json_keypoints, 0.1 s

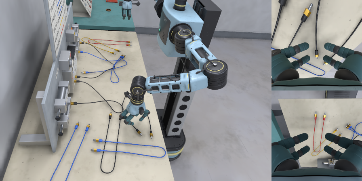R 288 -373 191, 0 0 -100, 1 100 0, 35, tips 19 -26 110, 19 26 110, -19 26 110, -19 -26 110. L 314 458 39, -1 0 -100, -89 -46 1, 32, tips 19 24 110, 19 -24 110, -19 -24 110, -19 24 110. Base. Camera 483 1154 842, -17 -74 -65, -99 13 11
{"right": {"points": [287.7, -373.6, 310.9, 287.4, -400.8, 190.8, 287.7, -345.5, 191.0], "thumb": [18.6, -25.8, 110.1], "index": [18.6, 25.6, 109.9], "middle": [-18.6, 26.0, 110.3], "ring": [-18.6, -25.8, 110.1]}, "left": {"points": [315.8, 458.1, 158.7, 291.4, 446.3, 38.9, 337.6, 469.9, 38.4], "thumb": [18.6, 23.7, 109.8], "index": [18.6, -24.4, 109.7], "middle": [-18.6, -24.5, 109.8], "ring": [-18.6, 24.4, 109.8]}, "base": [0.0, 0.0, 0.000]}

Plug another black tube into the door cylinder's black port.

{"right": {"points": [288.1, -373.3, 310.8, 287.8, -400.6, 190.7, 288.1, -345.0, 191.0], "thumb": [18.6, -26.2, 110.3], "index": [18.6, 26.7, 110.1], "middle": [-18.6, 26.3, 110.4], "ring": [-18.6, -26.5, 110.3]}, "left": {"points": [316.1, 459.5, 124.6, 296.6, 448.4, 4.6, 336.0, 470.7, 4.7], "thumb": [18.6, 19.3, 108.9], "index": [18.6, -20.1, 108.8], "middle": [-18.6, -19.8, 108.9], "ring": [-18.6, 19.7, 108.9]}}
